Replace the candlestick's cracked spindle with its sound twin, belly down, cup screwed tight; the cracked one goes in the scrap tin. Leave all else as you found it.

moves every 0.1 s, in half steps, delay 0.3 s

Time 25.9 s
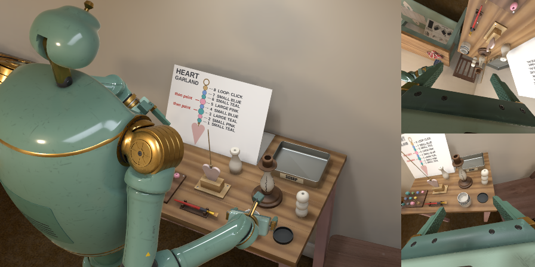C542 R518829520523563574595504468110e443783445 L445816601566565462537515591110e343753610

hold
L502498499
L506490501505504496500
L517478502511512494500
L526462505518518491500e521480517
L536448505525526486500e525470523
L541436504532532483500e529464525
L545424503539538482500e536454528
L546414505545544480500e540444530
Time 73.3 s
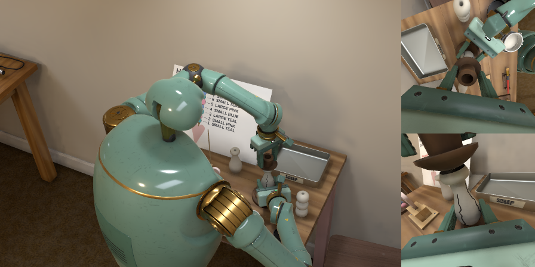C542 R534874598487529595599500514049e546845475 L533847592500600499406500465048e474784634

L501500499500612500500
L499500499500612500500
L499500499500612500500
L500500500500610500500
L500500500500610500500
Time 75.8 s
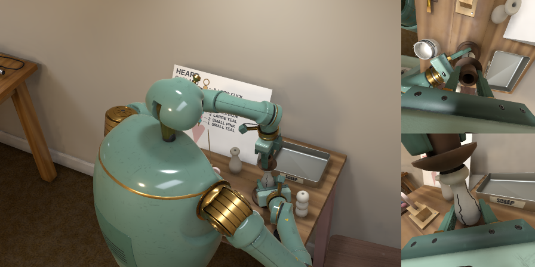C542 R534874598487529595599500514049e546844475 L533847592500600500529500596035e474802632

L497500497500386500500
L497500497500386500500
L499500499500388500500
L499500499500388500500
L499500499501388501500
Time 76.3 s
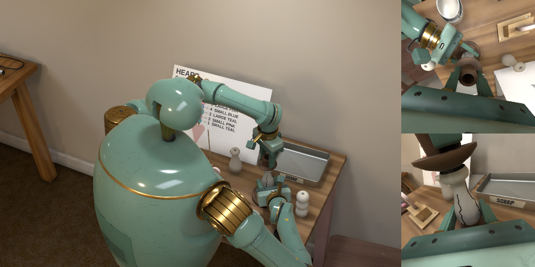C542 R534874598487529595599500514049e546844475 L533847592501600500432501573035e474793634

L499500499501386501500
L499500499500386500500
L499498499500388500500
L499498499500388500500
L499498499500390500500
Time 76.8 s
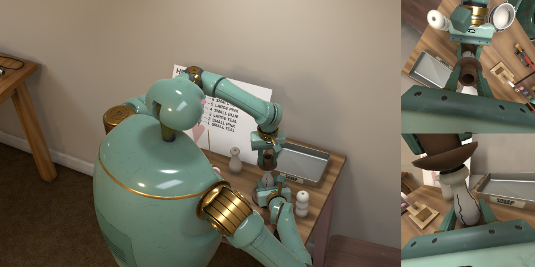C542 R534874598487529595599500514049e546844475 L533847592501600500403501477035e474783634

L499498499500388500500
L499498499500388500500
L500498500499388501500
L500498500499388501500
L499496499500388500500
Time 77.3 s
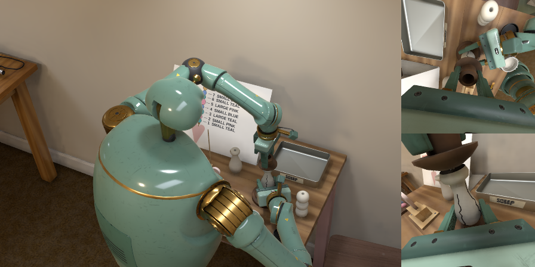C542 R534874598487529595599500514049e546845475 L533847592501600500471500404035e475773632

L499496499500390500500
L500496500500388500500
L500496500500390500500
L500496500500388500500
L500496500500388500500
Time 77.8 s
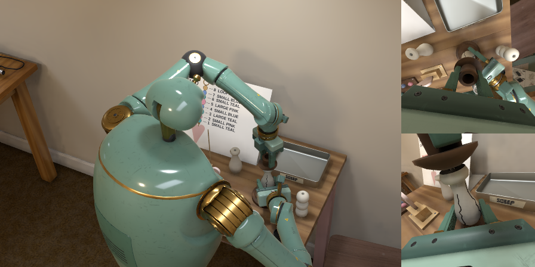C542 R534874598487529595599500514049e546845475 L533847592500600500568500427035e477764628

L500496500499390499500
L500496500501420499500
L500496500501464499500
hold
hold
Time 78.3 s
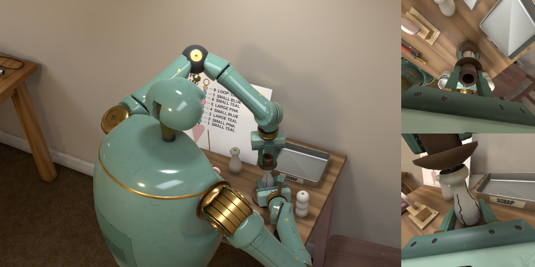C542 R534874598487529595599500514049e546845475 L533847592499600500599501514035e478755621

L500496500500500500513
hold
hold
hold
L500500500501510499500
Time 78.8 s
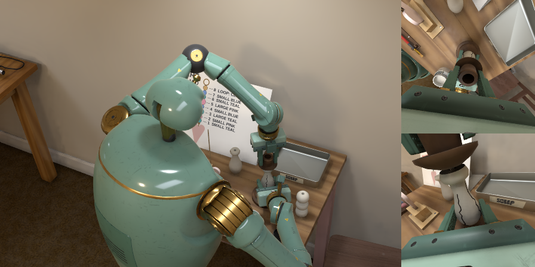C542 R534874598487529595599500514049e546845475 L533847592499600500598501518048e478754621

L500500500500552500500
L499500499500592500500
L499502501500608500500
L500500500501610501500
L499500499501612501500
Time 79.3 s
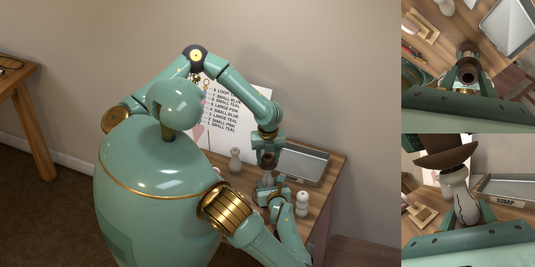C542 R534874598487529595599500514049e546845475 L533847592500600500598500482048e477758624

L499500499501612501500
L499502499500612500500
L499502499499610501500
L500500500501610501500
L500500500501610501500
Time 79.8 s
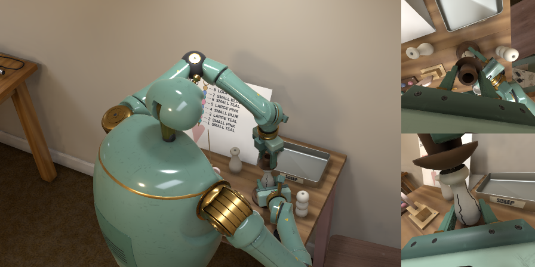C542 R534874598487529595599500514049e546845475 L533847592500600500533500406048e476769631

L499500499500612500500
L499500499500610500500
L500500500500610500500
L500500497501612501500
L499500499501610501500
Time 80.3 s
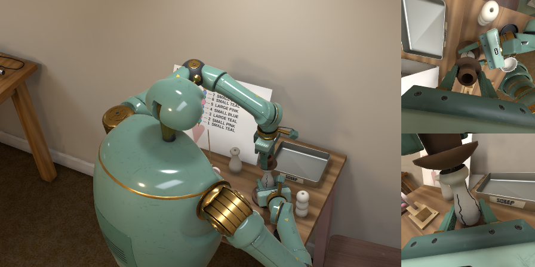C542 R534874598487529595599500514049e546845475 L533846592500600500436500423048e475779634

L499500499500610500500
L500500500500612500500
L500502500500610500500
L499502499500612500500
L499500499500612500500
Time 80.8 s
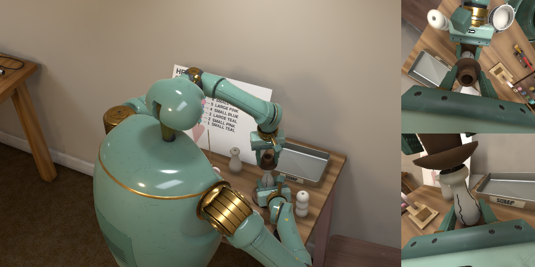C542 R534874598487529595599500514049e546845475 L533846592500600500401500517048e474788634

L500498500500610500500
L500500500500612500500
L499500499500610500500
L500500497500610500500
L500500497500612500500
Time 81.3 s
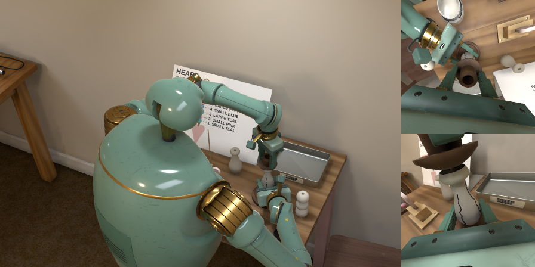C542 R534874598487529595599500514049e546845475 L533847592500600500465500594048e473797633

L500500500500610500500
L500500500500612500500
L499500499500602500500
L499500499501560501500
L500500500501520501500
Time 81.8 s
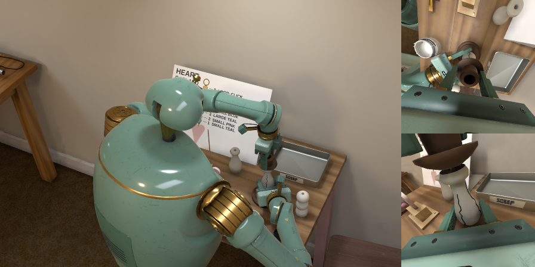C542 R534874598487529595599500514049e546845475 L533847592500600500563500577048e473805631

hold
L500500500500500500460
L499498499500498500460e500508497
L497500497500498500465e500508497
hold
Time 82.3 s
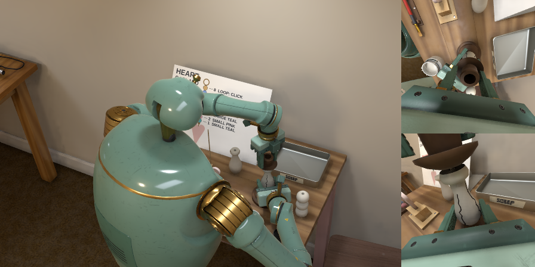C542 R534874598487529595599500514049e546845475 L533847592500600500582500557035e474807630

L499500499499490501500
L499500499497450500500
L499500499499408499500
L499500499500390500500
L499500499500388500500
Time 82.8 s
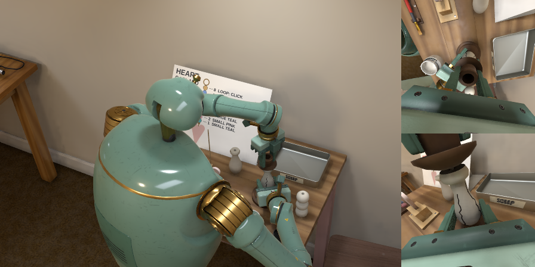C542 R534874598487529595599500514049e546845475 L533847592500600500572500570035e473806630

L499500499500386500500
L499500499500386500500
L499500499500386500500e502470507
L497500497501386501500
L497500497501388501500
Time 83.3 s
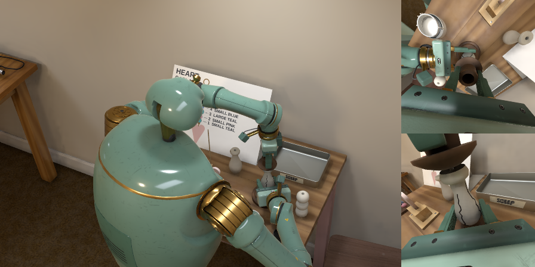C542 R534874598487529595599500514049e546845475 L533847592500600500477501597035e474797633

L497500500500386500500
L497500500500386500500
L499500499501386501500
L499498499501388501500
L499498499500386500500
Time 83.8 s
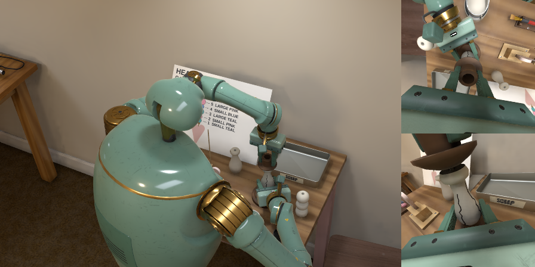C542 R534874598487529595599500514049e546845475 L533847592501600500404501529035e474788635

L499498499500388500500
L499498499500388500500
L499498499499388501500
L499498499499388501500
L500498497500388500500
